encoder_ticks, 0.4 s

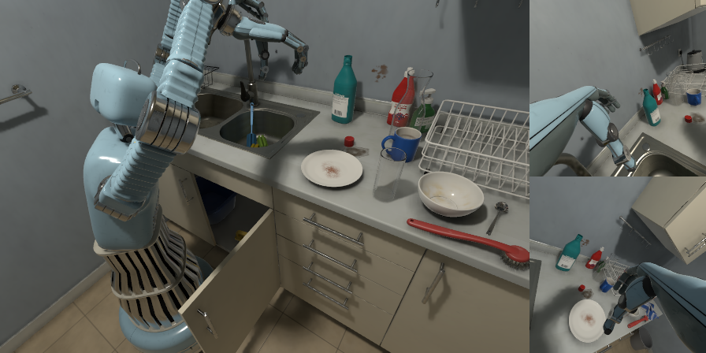R joints 152 56 -74 80 -92 94 -125, 591 -27 1206, 4 0 -100, 100 5 4, 75, tips 16 41 128, 25 132 127, 6 132 127, -11 133 122, -27 135 106. L joints 150 93 -70 73 91 -94 34, 564 367 1247, 15 -28 -95, -97 -22 -9, 108, tips 16 -23 126, 25 -155 127, 7 -155 127, -11 -156 122, -28 -156 103. Torso joints 170. Camera 448 -744 1450, 8 77 -63, 98 -17 -8
3780,2680,1209,2955,1002,3121,625,75,16,41,128,25,132,127,6,132,127,-11,133,122,-27,135,106,3757,3104,1247,2877,3083,978,2440,108,16,-23,126,25,-155,127,7,-155,127,-11,-156,122,-28,-156,103,170

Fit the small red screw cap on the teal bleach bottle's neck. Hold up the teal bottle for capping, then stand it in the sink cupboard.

3668,2647,1177,2978,908,2974,649,66,16,47,128,25,129,127,6,129,127,-11,129,122,-27,133,106,3585,3166,1205,2990,3068,1270,2716,108,16,-23,126,25,-155,127,7,-155,127,-11,-156,122,-28,-156,103,170
